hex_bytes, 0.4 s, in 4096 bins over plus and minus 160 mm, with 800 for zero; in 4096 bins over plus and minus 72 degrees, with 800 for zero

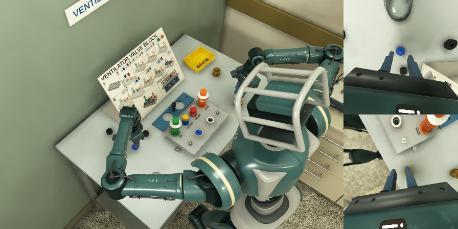R 302 1154 929, -19 97 -14, -61 -1 79, 24. L -174 1244 730, -1 100 0, -58 0 81, 38. Base. Camera 1299, 0 82 58, 100 1 0

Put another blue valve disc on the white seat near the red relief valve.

53D7B86EC7F782382EC76800800800800800800A87800800800
